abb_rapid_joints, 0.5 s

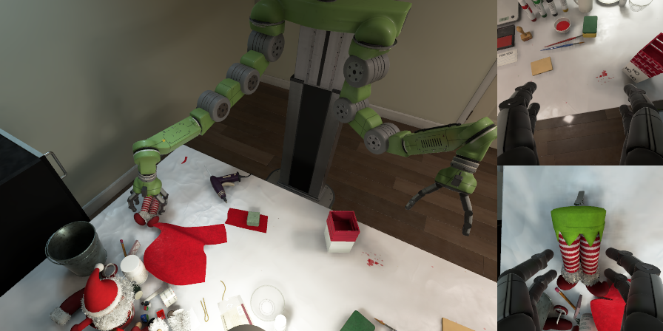R joints 9 57 6 29 148 95 21, 741 -319 43, 21 -9 -97, -50 84 -19, 78, tips 18 -47 146, 18 47 147, -18 47 147, -18 -47 147. L joints 63 -4 68 70 94 -149 94, 404 555 215, 56 0 -83, -19 -97 -12, 126, tips 18 74 147, 18 -74 147, -18 -74 147, -18 74 147. Torso joints 611. Camera 1087 332 899, -60 -37 -71, -52 85 0
T_ROB_R: MoveAbsJ [9.2,57.3,6.1,28.8,148.0,95.0,20.7], vmax, fine, tool0;
T_ROB_R: g_MoveTo 78.2;
T_ROB_R: Set_thumb [18.4,-47.4,146.5];
T_ROB_R: Set_index [18.4,46.8,146.6];
T_ROB_R: Set_middle [-18.4,46.8,146.6];
T_ROB_R: Set_ring [-18.4,-46.8,146.6];
T_ROB_L: MoveAbsJ [63.2,-4.1,68.4,69.6,94.1,-149.1,93.8], vmax, fine, tool0;
T_ROB_L: g_MoveTo 126.1;
T_ROB_L: Set_thumb [18.4,74.0,146.6];
T_ROB_L: Set_index [18.4,-74.1,146.5];
T_ROB_L: Set_middle [-18.4,-74.1,146.5];
T_ROB_L: Set_ring [-18.4,74.1,146.5];
Set_torso [611.3];

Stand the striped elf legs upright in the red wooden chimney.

T_ROB_R: MoveAbsJ [9.3,59.2,2.8,27.3,150.1,90.1,23.3], vmax, fine, tool0;
T_ROB_R: g_MoveTo 78.6;
T_ROB_R: Set_thumb [18.4,-47.5,146.4];
T_ROB_R: Set_index [18.4,47.1,145.8];
T_ROB_R: Set_middle [-18.4,47.1,145.8];
T_ROB_R: Set_ring [-18.4,-47.1,145.8];
